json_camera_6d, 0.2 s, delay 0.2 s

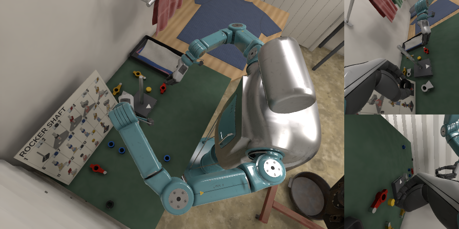R -23 -181 1110, -65 18 74, -26 86 -44, 5, tips 15 37 124, 21 57 125, 5 57 125. L -175 -7 844, -16 42 89, 12 91 -40, 25, tips 15 -26 124, 22 -66 125, 4 -65 125. Base. Camera 1012, 11 -43 -90
{"right": {"position": [-0.023, -0.181, 1.110], "rotation": [0.710, 0.483, 0.513, -0.263, 0.857, -0.443], "gripper": 0.005, "thumb": [0.015, 0.037, 0.124], "index": [0.021, 0.057, 0.125], "middle": [0.005, 0.057, 0.125]}, "left": {"position": [-0.175, -0.007, 0.844], "rotation": [0.978, -0.044, 0.202, 0.124, 0.906, -0.404], "gripper": 0.025, "thumb": [0.015, -0.026, 0.124], "index": [0.022, -0.066, 0.125], "middle": [0.004, -0.065, 0.125]}, "base": [0.000, 0.000, 0.000]}

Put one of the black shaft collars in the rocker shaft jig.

{"right": {"position": [-0.023, -0.181, 1.110], "rotation": [0.710, 0.483, 0.513, -0.262, 0.857, -0.443], "gripper": 0.005, "thumb": [0.015, 0.037, 0.124], "index": [0.021, 0.057, 0.125], "middle": [0.005, 0.057, 0.125]}, "left": {"position": [-0.153, -0.090, 0.845], "rotation": [0.985, 0.042, 0.165, 0.030, 0.910, -0.413], "gripper": 0.010, "thumb": [0.016, -0.042, 0.120], "index": [0.021, -0.056, 0.122], "middle": [0.004, -0.061, 0.124]}, "base": [0.000, 0.000, 0.000]}
